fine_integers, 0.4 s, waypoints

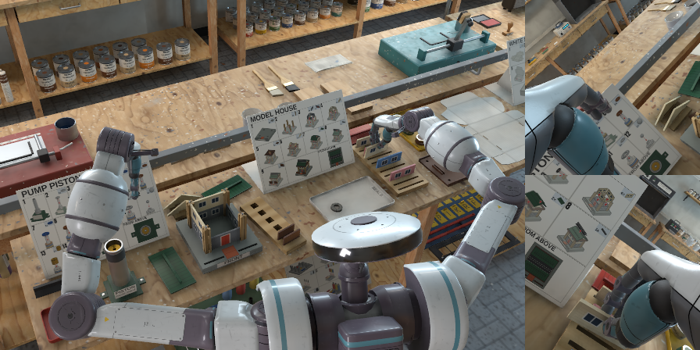R 982 -377 100, 15 6 -99, 91 38 16, 1, tips 21 47 153, 34 68 155, 9 69 154. L 661 540 304, 0 0 -100, -100 0 0, 119, tips 22 14 152, 30 -130 154, 6 -130 154. Camera -663 388 1449, 74 -14 -66, -16 -99 3
98190,-37667,10004,16902,25288,2037,113,2127,4690,15298,3356,6822,15454,882,6865,15429,66114,54028,30376,22206,-22214,-5,11900,2151,1369,15189,2992,-12968,15357,582,-13019,15447

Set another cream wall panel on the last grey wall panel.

91091,-23111,13794,12281,28144,2008,53,2249,5922,14888,3222,6221,15230,827,6358,15194,66112,54063,30372,22209,-22213,-2,11900,2151,1369,15189,2992,-12968,15357,582,-13019,15447
